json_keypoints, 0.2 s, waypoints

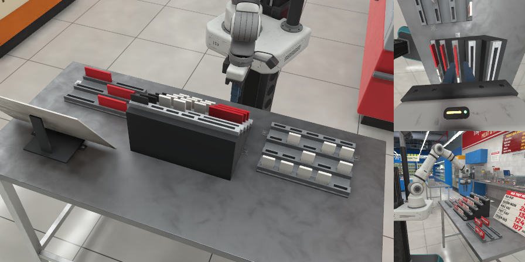R 518 290 217, 1 -1 -100, 94 34 1, 20. Base. Camera 1303 768 957, -56 -44 -70, -64 77 3
{"arm": {"points": [516.7, 291.3, 336.6, 498.7, 283.6, 216.5, 536.6, 297.3, 216.7]}, "base": [0.0, 0.0, 0.000]}

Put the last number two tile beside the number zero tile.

{"arm": {"points": [487.7, 335.1, 326.1, 469.4, 327.9, 206.1, 507.3, 341.6, 206.2]}, "base": [-0.1, 0.0, 0.000]}
